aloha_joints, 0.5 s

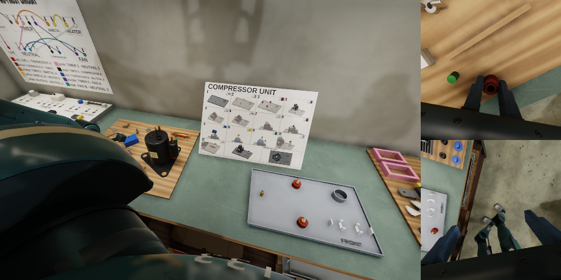R joints 137 72 -125 118 -73 93 77, 368 -331 281, -1 0 -100, -57 -82 0, 110. L joints 51 113 -100 102 -82 42 -32, 161 595 25, 1 0 -100, -29 -96 0, 25. Torso joints 477. Base. Head 41 41. Camera 93 55 552, 57 49 -66, 65 -76 0
[0.888, 1.971, -1.741, 1.788, -1.440, 0.731, -0.560, 0.22, 2.394, 1.251, -2.178, 2.058, -1.272, 1.629, 1.343, 1.00, 0.477, 0.000, 0.000, 0.000, 0.707, 0.720]

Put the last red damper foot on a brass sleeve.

[0.915, 2.061, -1.614, 1.919, -1.476, 0.876, -0.477, 0.21, 2.391, 1.251, -2.180, 2.058, -1.275, 1.625, 1.343, 1.00, 0.478, 0.000, 0.000, 0.000, 0.706, 0.720]
